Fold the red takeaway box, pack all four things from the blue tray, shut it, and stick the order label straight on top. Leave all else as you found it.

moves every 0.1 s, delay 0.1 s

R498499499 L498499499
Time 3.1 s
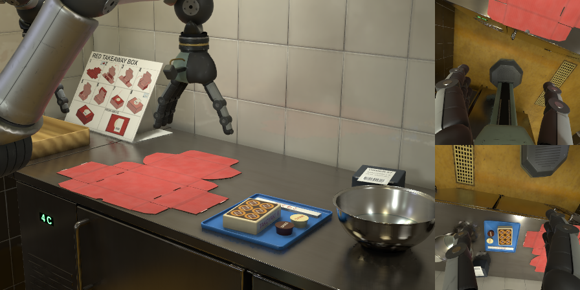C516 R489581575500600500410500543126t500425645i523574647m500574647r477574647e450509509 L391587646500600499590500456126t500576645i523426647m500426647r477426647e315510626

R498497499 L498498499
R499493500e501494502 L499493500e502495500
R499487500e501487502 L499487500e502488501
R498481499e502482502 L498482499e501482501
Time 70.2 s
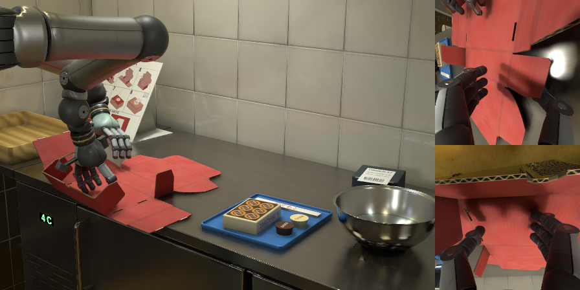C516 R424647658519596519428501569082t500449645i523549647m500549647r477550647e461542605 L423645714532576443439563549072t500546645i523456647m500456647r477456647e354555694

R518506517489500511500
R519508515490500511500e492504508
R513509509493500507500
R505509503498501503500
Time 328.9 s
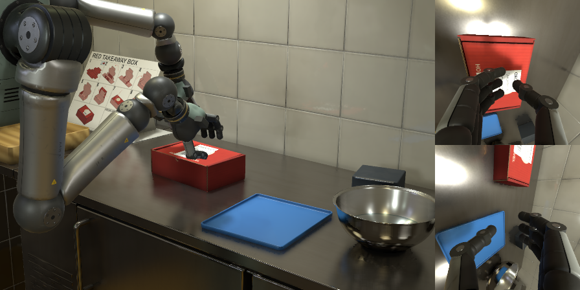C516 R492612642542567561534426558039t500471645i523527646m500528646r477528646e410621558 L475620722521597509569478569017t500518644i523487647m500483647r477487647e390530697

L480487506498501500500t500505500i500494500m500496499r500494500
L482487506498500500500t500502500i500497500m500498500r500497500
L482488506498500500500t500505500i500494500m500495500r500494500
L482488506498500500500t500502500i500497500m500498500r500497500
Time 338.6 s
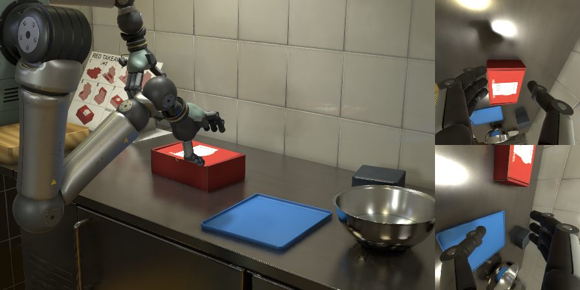C516 R492612642542567561534426558078t500451645i523547647m500547646r477547646e410621558 L450601737525597500568482572071t500546645i523456647m500456647r477456647e363521711

hold
hold
hold
hold
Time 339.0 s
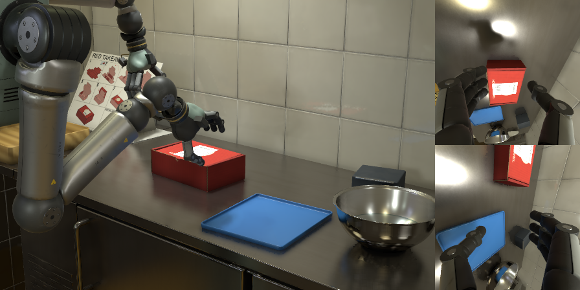C516 R492612642542567561534426558078t500451645i523547647m500547646r477547646e410621558 L450601738525597500568483572071t500546645i523456647m500456647r477456647e363521711

hold
hold
hold
hold
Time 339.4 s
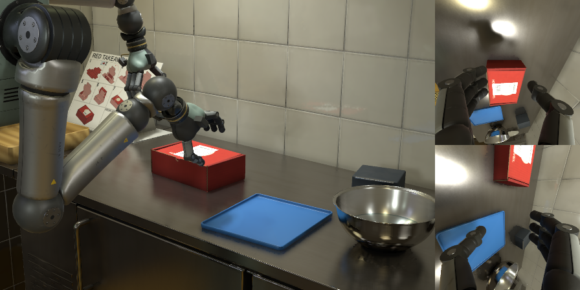C516 R492612642542567561534426558078t500451645i523547647m500547646r477547646e410621558 L450601738525597500568483572071t500546645i523456647m500456647r477456647e363521711

done
